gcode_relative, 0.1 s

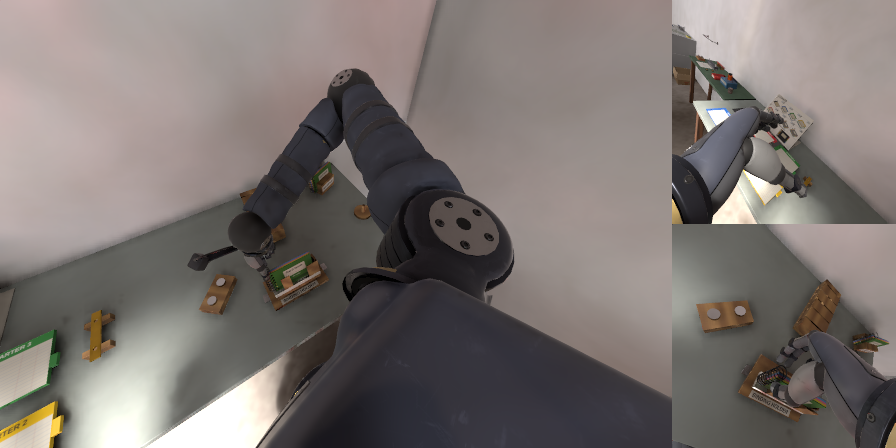R 400 -187 949, -24 11 -96, 87 -41 -26, 32, tips 15 23 124, 24 70 126, 6 70 125, -10 41 63, -22 40 57. L 360 401 1288, 66 -62 -43, -73 -66 -17, 96, tips 15 12 123, 21 -106 124, 4 -106 125, -13 -107 122, -28 -104 102. Base. Head -57 52. Camera 91 -62 1489, 34 -52 -78, -84 -54 0

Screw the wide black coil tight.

T1 G91 G1 X-0.1 Y0.1 Z0.5 A2.8 B-1.8 C11.1 S32.2
T1 M100 (little) -0.3 0.0 1.6
